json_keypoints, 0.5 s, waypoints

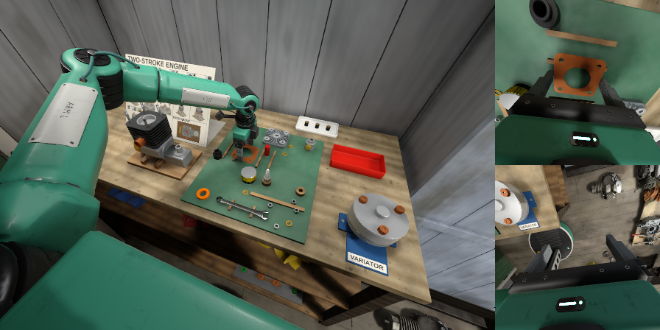R 397 -424 253, 0 0 -100, 0 -100 0, 110. L 657 249 28, 0 0 -100, 100 -1 0, 93. Base. Head 22 46. Camera 129 29 548, 64 26 -73, 37 -93 0
{"right": {"points": [397.4, -423.8, 373.4, 397.3, -358.6, 253.6, 397.2, -488.6, 253.3]}, "left": {"points": [656.5, 248.8, 148.1, 713.1, 248.0, 28.2, 600.4, 249.4, 28.0]}, "base": [0.0, 0.0, 0.000], "head": [0.381, 0.810]}

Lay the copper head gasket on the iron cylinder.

{"right": {"points": [397.3, -423.6, 373.5, 397.3, -358.5, 253.5, 397.2, -488.5, 253.4]}, "left": {"points": [656.9, 249.0, 148.3, 709.7, 248.3, 28.4, 604.4, 249.7, 28.3]}, "base": [-0.1, -0.1, 0.001], "head": [0.379, 0.810]}
